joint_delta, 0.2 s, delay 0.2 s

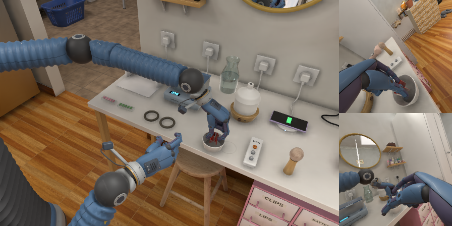R joints 37 28 -11 117 38 -41 62, 811 -180 165, 48 82 -30, 85 -35 41, 29, tips 15 10 144, 15 72 142, 6 36 78, -9 32 70. L joints 98 9 -88 55 83 -49 10, 1009 -118 51, 3 -8 -100, -78 62 -7, 17, tips 16 -16 145, 15 -59 143, 7 -37 67, -9 -36 57. Torso joints 203. Camera 678 -712 750, 19 72 -66, 97 -25 0

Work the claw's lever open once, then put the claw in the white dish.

R500500500500500500500499t499501500i500500500m500500500r500500500 L494499488498502514501485t499491500i501510496m500501499r500500500
